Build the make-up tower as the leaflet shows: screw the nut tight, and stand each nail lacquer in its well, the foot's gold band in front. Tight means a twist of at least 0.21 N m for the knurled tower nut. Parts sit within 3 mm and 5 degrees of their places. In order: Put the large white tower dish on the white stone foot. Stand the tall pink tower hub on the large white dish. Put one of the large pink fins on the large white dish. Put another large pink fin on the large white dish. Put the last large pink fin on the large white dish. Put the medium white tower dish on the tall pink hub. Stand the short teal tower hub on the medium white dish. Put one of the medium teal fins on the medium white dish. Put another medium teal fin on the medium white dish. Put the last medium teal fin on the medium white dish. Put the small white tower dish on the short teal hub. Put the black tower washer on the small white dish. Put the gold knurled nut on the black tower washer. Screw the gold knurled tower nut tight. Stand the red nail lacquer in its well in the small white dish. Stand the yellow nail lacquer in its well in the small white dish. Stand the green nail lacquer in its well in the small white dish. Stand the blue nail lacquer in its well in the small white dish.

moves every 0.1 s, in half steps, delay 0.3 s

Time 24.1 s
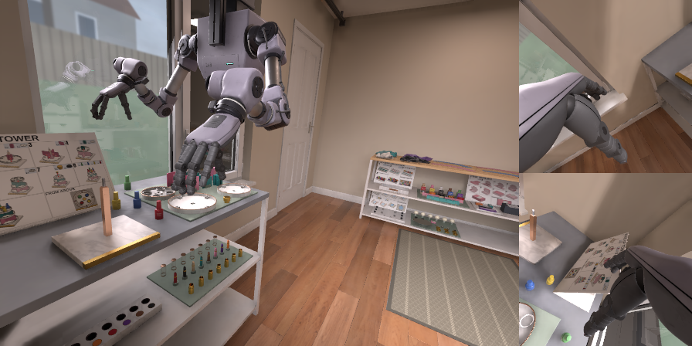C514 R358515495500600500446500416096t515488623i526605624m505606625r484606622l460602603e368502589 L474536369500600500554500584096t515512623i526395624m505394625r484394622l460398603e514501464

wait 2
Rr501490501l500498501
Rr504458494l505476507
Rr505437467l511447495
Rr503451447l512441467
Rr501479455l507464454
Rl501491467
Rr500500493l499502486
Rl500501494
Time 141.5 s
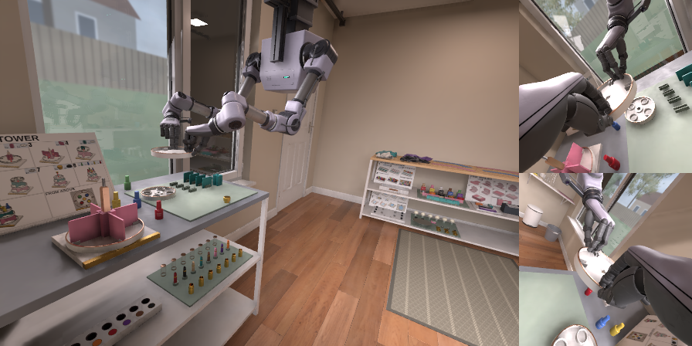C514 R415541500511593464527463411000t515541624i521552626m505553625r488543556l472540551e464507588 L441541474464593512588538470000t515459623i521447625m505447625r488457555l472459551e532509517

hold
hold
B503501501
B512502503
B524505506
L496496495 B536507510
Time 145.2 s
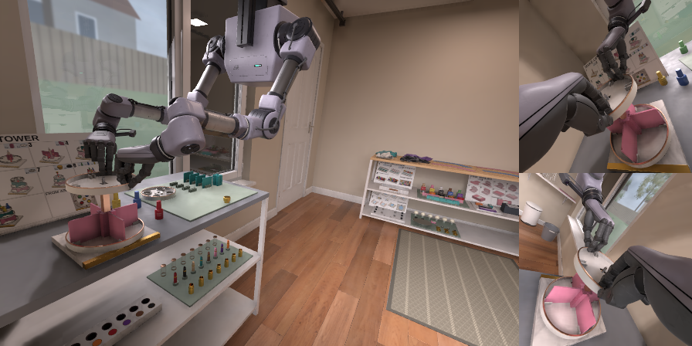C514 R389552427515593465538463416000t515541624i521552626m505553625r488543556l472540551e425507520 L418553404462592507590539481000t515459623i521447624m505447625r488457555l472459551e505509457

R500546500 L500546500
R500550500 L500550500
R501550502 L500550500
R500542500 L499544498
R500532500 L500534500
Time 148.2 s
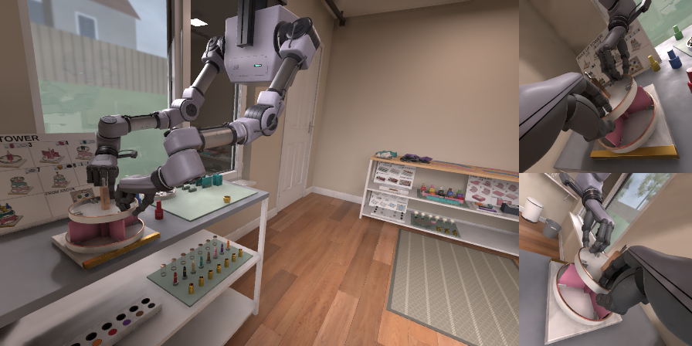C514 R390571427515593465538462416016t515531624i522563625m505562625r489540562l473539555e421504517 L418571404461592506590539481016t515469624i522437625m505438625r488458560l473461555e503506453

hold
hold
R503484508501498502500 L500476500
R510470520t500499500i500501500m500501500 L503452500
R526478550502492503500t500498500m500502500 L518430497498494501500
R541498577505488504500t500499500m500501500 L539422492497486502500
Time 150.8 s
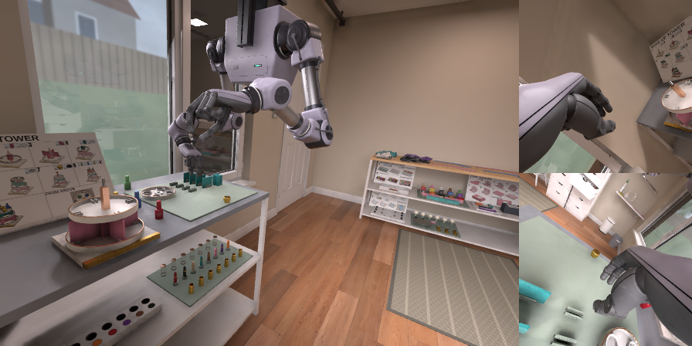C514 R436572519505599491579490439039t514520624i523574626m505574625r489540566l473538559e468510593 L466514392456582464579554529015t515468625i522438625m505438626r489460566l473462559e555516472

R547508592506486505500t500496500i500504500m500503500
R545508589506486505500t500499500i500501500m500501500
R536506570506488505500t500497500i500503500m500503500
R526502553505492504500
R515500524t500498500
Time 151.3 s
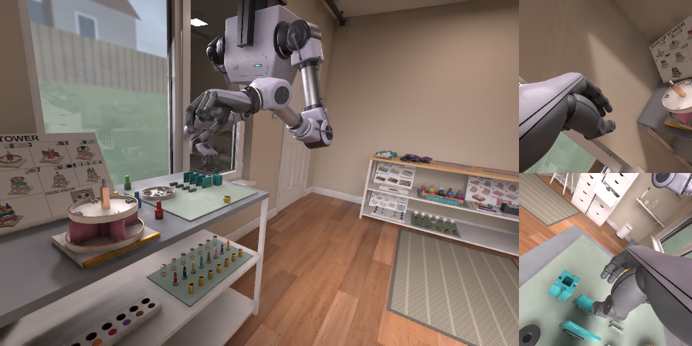C514 R448574544501600497586497449047t515516625i523578626m505578626r489540566l473538559e477496610 L466514392456582464579554529015t515468625i522438625m505438626r489460566l473462559e555516472

hold
hold
hold
R499516498502500499500
R498530497502502499500
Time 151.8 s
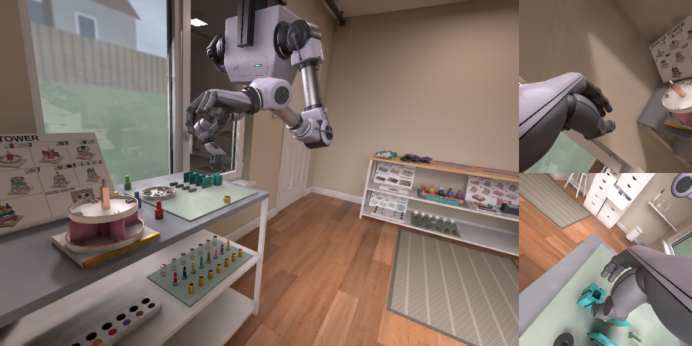C514 R453575553499600499588500453051t515514625i523580626m505580626r489540566l473538559e480492614 L466514392457582463579554529015t515468625i522438625m505438626r489460566l473462559e555516472

R498534497
R499532498
R501530502
R500528500
R500516500
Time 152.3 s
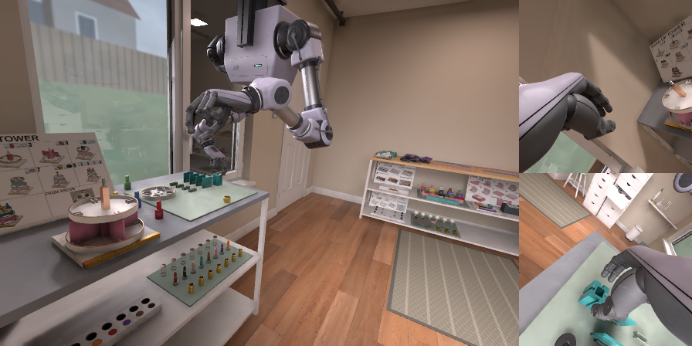C514 R453580553500600500588500453051t515514625i523580626m505580626r489540566l473538559e479495611 L466514392457582463579554529015t515468625i522438625m505438626r489460566l473462559e555516472

hold
hold
R500500500t500502500i500498500m500498500
Rt500506500i500495500m500495500
Rm500495500
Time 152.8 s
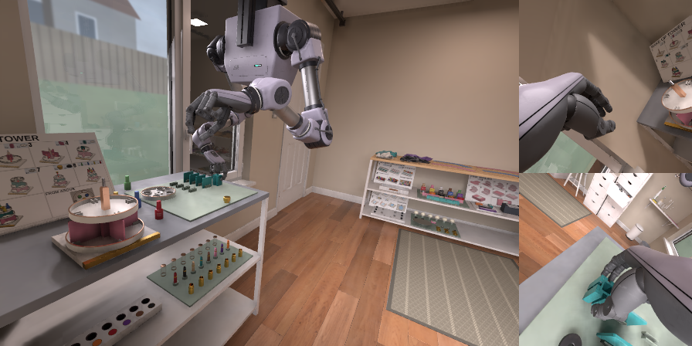C514 R453585553500600500588500453051t515514625i523580626m505580626r489540566l473538559e479496609 L466514392457582463579554529015t515468625i522438625m505438626r489460566l473462559e555516472

Rt500505500i499494500m500495500
Rt500504500i499494500m500495500
Rt500504500i499494500m500495500
Rt500504500i499494500m500495500
Rt500499500i500499500m500495500
Rt500502499i500498499m500499499
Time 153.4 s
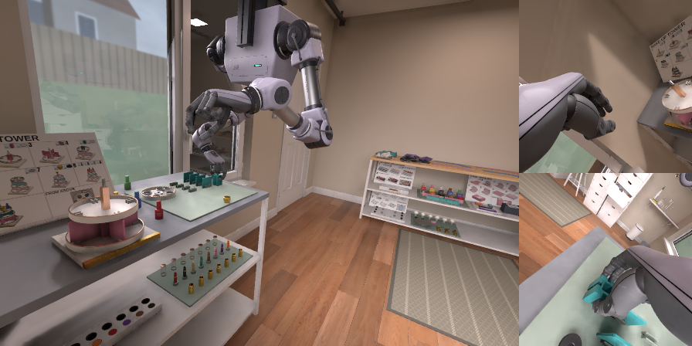C514 R453585553500600500588500453036t515521625i523572626m505572626r489540566l473538559e479496609 L466514392457582463579554529015t515468625i522438625m505438626r489460566l473462559e555516472

Rt501514497i499493498m500495498r500500499l500500499
R500498500t502527493i499487497m500491496r500500497l500500497
R500482500t503533489i499483495m500486494
R500466500t503531490r500500497l500500498
R500458500i499482495m500485495r500500497l500500498
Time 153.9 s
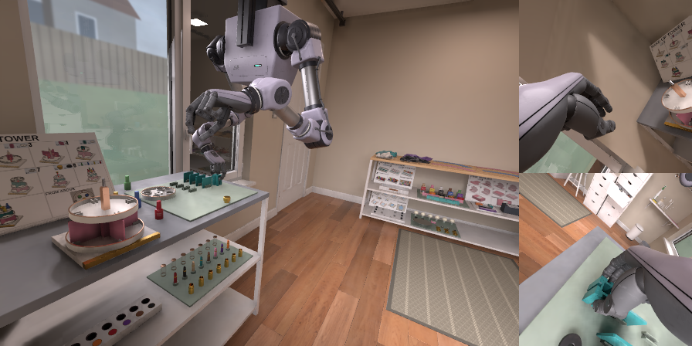C514 R453585553500600500588500453031t515523624i522569625m505569625r489540565l473538559e479496609 L466514392457582463579554529015t515468625i522438625m505438626r489460566l473462559e555516472

R500462500l500500498
R500476500t504531489r500500497l500500498
hold
Rt505531489r500501497l500501498
hold
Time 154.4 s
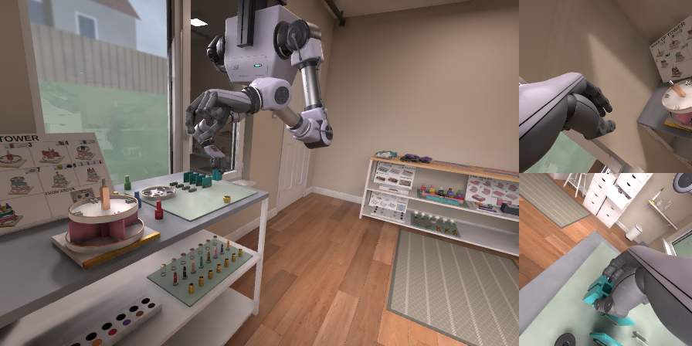C514 R453576553500600500588500453029t514524624i522568625m505568625r489540560l473538555e480493612 L466514392457582463579554529015t515468625i522438625m505438626r489460566l473462559e555516472

R500496500
R500476500r500501499l500501498
R496454498500502500500
R484436492504508502500
R468432484507514502500r500501499
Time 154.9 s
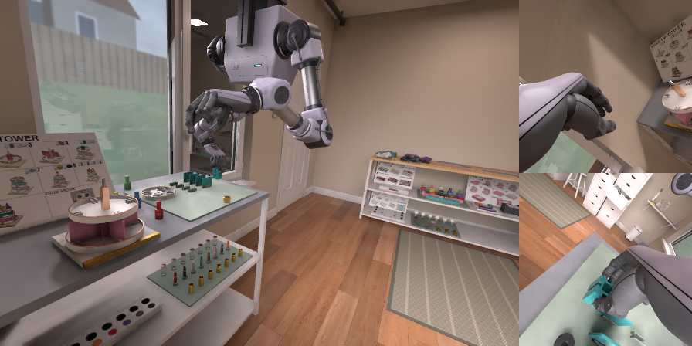C514 R453575553500600500588500453029t515524624i522569626m505569625r488541557l473539553e480492613 L466514392457582463579554529015t515468625i522438625m505438626r489460566l473462559e555516472

R448448469509522506500
R433472462513528508500
R428484456514532509500
R427488457514532509500
R440492465513526508500
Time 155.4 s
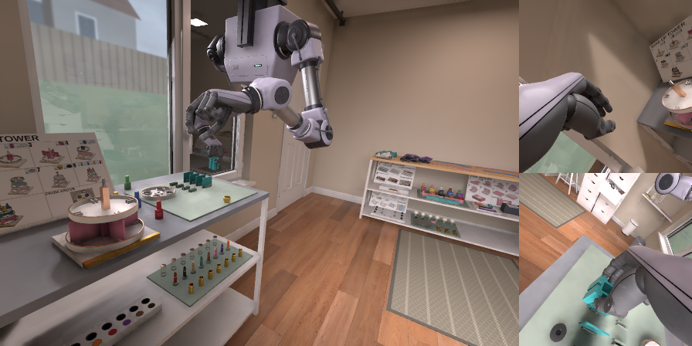C514 R445561549497600506582506442029t515524624i522569626m505569625r488543556l472540551e472492617 L466514392457582463579554529015t515468625i522438625m505438626r489460566l473462559e555516472

R453494473509520506500
R477496485505512504500
R490498497
hold
hold
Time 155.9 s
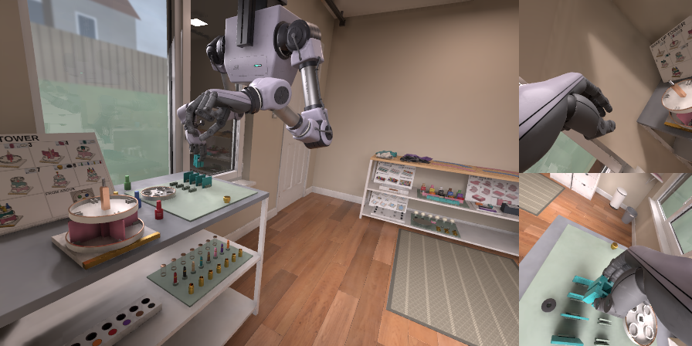C514 R429559540494598517566517427029t515524624i522569626m505569625r488543556l472540551e464501609 L466514391457582463579554529015t515468625i522438625m505438626r489460566l473462559e555516472

B499500501
B498505509
B496513523
B494522540
B491529555
